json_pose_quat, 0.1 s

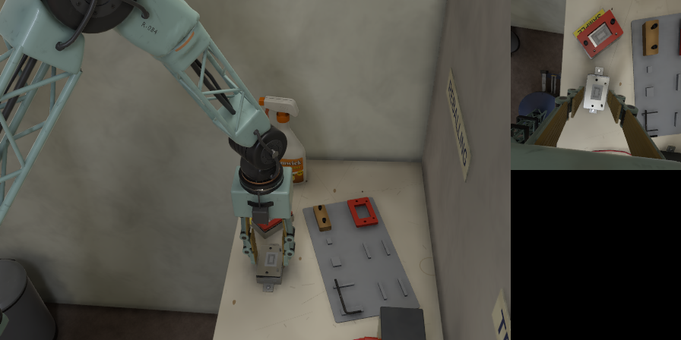R 504 518 53, 0 0 -100, 100 4 0, 62. Camera 691 -274 1059, -18 72 -67, 98 16 -9
{"arm": {"position": [0.504, 0.518, 0.053], "rotation": [0.002, -0.694, -0.720, 0.001], "gripper": 0.062}}

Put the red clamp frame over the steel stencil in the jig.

{"arm": {"position": [0.508, 0.522, 0.068], "rotation": [0.002, -0.692, -0.722, 0.001]}}
